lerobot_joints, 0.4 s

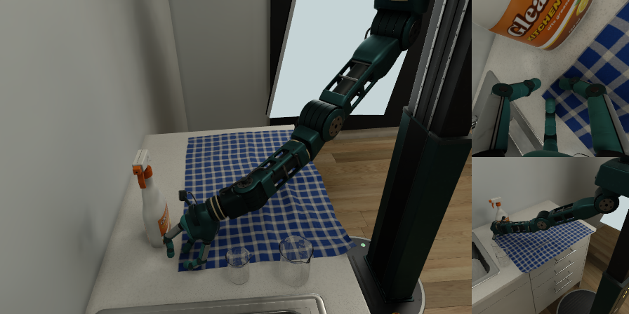R joints -38 55 21 -75 -29 -96, 689 361 21, 51 7 -86, -85 -12 -52, 36, tips 0 -27 152, 22 13 152, -22 13 152. Torso joints 719. Camera 548 929 688, -1 -83 -56, -100 5 -5
{"j1.pos": -37.9, "j2.pos": 55.1, "j3.pos": 21.4, "j4.pos": -75.4, "j5.pos": -28.9, "j6.pos": -96.2, "grip.pos": 24, "thumb_x.pos": 0.0, "thumb_y.pos": -27.1, "thumb_z.pos": 152.3, "index_x.pos": 22.3, "index_y.pos": 12.9, "index_z.pos": 151.9, "middle_x.pos": -22.0, "middle_y.pos": 12.7, "middle_z.pos": 151.7, "t1.pos": 718.6}

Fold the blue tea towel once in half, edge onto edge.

{"j1.pos": -38.1, "j2.pos": 55.2, "j3.pos": 20.2, "j4.pos": -77.0, "j5.pos": -28.9, "j6.pos": -94.2, "grip.pos": 18, "thumb_x.pos": 0.0, "thumb_y.pos": -22.1, "thumb_z.pos": 152.3, "index_x.pos": 19.3, "index_y.pos": 10.9, "index_z.pos": 152.9, "middle_x.pos": -18.6, "middle_y.pos": 10.4, "middle_z.pos": 152.8, "t1.pos": 718.4}
